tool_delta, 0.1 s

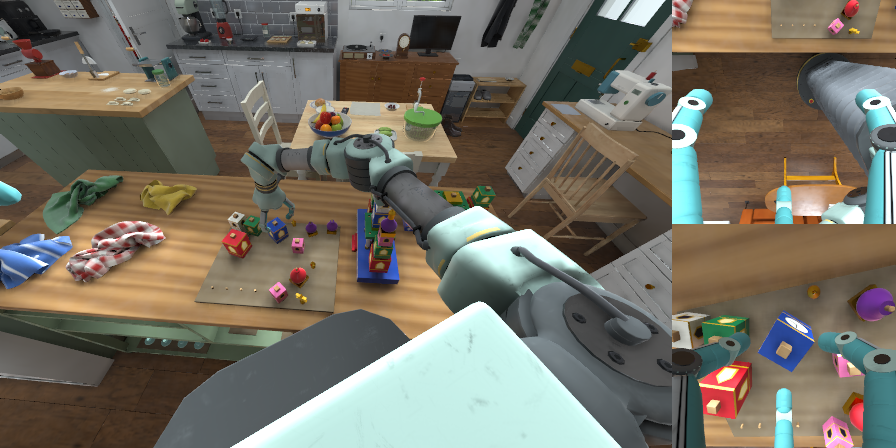R -206 558 501, -10 99 10, 69 14 -71, 75, tips 0 -45 147, 39 23 146, -40 23 147. L -384 138 119, 0 100 0, 90 0 44, 142, tips 0 82 147, 71 -41 147, -71 -41 147. Base. Head -26 49. Camera 670, 0 76 65, 100 0 0

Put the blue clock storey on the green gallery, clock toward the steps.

R500502510500500500501t500500500i500500500m499500500 L500500500 B500500500 E501500
